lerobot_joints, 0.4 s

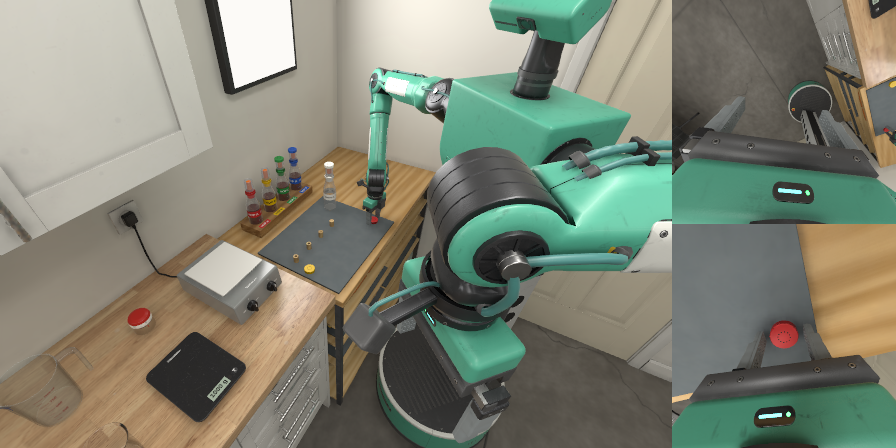R joints 36 84 -108 119 -149 37 -56, 194 -456 24, -1 0 -100, -84 -54 0, 56. L joints -24 127 29 95 123 -87 21, 542 449 589, 0 0 -100, 0 -100 0, 110. Torso joints 887. Base. Camera 689 583 932, -23 -74 -64, -95 30 -1
{"right_j1.pos": 36.3, "right_j2.pos": 84.5, "right_j3.pos": -108.3, "right_j4.pos": 118.7, "right_j5.pos": -149.1, "right_j6.pos": 37.4, "right_j7.pos": -56.1, "right_grip.pos": 51, "left_j1.pos": -23.8, "left_j2.pos": 126.7, "left_j3.pos": 28.6, "left_j4.pos": 94.8, "left_j5.pos": 123.0, "left_j6.pos": -87.1, "left_j7.pos": 20.7, "left_grip.pos": 100, "t1.pos": 887.3, "forward.pos": 0.0, "left.pos": 0.0, "turn_left.pos": 0.0}

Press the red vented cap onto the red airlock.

{"right_j1.pos": 36.3, "right_j2.pos": 84.5, "right_j3.pos": -108.3, "right_j4.pos": 118.7, "right_j5.pos": -149.0, "right_j6.pos": 37.4, "right_j7.pos": -56.2, "right_grip.pos": 15, "left_j1.pos": -23.9, "left_j2.pos": 126.7, "left_j3.pos": 28.6, "left_j4.pos": 94.8, "left_j5.pos": 123.0, "left_j6.pos": -87.1, "left_j7.pos": 20.6, "left_grip.pos": 100, "t1.pos": 887.3, "forward.pos": 0.0, "left.pos": 0.0, "turn_left.pos": 0.0}
